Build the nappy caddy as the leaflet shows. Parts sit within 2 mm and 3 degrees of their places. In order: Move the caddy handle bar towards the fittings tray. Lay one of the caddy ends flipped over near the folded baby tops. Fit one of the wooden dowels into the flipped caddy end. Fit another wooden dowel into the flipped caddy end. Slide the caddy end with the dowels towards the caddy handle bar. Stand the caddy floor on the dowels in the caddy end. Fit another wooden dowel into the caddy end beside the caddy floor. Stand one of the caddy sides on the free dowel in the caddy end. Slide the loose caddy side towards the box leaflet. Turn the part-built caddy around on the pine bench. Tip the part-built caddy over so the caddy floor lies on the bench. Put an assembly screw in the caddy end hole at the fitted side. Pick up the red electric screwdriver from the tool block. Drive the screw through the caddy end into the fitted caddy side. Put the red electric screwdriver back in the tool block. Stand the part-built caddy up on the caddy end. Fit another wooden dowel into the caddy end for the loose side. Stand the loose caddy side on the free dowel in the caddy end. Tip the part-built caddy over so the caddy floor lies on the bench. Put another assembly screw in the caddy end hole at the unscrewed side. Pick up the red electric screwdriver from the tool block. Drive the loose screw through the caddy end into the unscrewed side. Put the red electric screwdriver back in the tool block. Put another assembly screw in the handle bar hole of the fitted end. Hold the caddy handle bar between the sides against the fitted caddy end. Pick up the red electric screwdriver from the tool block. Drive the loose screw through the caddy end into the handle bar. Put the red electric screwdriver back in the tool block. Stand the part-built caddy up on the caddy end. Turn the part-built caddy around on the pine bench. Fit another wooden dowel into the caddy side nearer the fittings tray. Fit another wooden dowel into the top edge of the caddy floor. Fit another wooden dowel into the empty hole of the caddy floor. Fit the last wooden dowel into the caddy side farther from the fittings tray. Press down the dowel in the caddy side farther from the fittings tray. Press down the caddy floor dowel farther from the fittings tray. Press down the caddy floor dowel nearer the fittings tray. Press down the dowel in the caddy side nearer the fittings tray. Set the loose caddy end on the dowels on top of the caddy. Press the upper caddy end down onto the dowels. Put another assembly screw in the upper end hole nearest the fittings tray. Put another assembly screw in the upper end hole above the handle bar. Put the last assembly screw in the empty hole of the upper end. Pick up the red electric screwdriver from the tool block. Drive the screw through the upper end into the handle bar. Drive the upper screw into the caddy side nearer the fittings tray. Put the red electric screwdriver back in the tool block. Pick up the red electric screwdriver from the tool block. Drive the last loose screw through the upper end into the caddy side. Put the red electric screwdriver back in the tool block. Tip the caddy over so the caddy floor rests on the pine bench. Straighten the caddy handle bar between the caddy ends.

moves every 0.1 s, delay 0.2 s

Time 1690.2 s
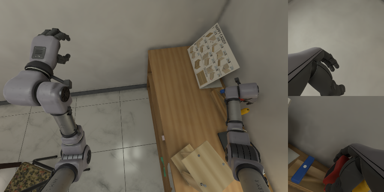C566 R646685323497600509599502513056t515512624i524583625m505583625r486583621l464585610e588634241 L424590338497567574490573433046t515483624i523423625m505423625r487423622l466423610e427643243 E500566

Rt500504500i500495500m500495500r500495500l501496500
Rt500503500i500495500m500495500r500495500l501496500
Rt500503500i500495500m500495500r500495500l501496500
Rt500503500i500495500m500495500r500495500l501496500
Rt500503500i500495500m500495500r500495500l501496500
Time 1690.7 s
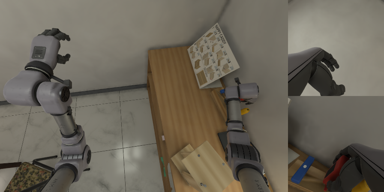C566 R646685323497600509599502513043t515517624i523575625m505575625r487576621l465579610e588634241 L424590338497567574490573433046t515483624i523423625m505423625r487423622l466423610e427643243 E500566

Rt500499500i500495500m500499500r500495500l501496500
Rt500509499i500496499m500498499r501494500l501495500
Rt502529493i499487497m500494498r500497500l501493500
Rt504546483i498479493m500488496r500495499
Rt505549479i498476491m500487495r500493498
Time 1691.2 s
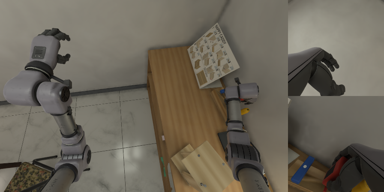C566 R646685323497600509599502513039t515517624i523570625m505571625r487570622l467572610e588634241 L424590338497567574490573433046t515483624i523423625m505423625r487423622l466423610e427643243 E500566

Rt505548479i498473491m500484495
Ri498472490l501497500
hold
Rt506548478
hold
